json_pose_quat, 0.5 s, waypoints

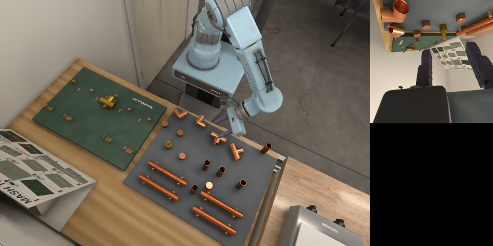R 421 219 119, 41 -57 -71, 81 59 0, 46. Base. Camera 873 254 883, -45 -17 -88, -46 89 7
{"arm": {"position": [0.421, 0.219, 0.119], "rotation": [0.341, 0.419, 0.823, -0.175], "gripper": 0.046}, "base": [0.000, 0.000, 0.000]}

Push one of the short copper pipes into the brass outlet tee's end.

{"arm": {"position": [0.392, 0.363, 0.124], "rotation": [0.498, 0.089, 0.861, -0.051], "gripper": 0.043}}
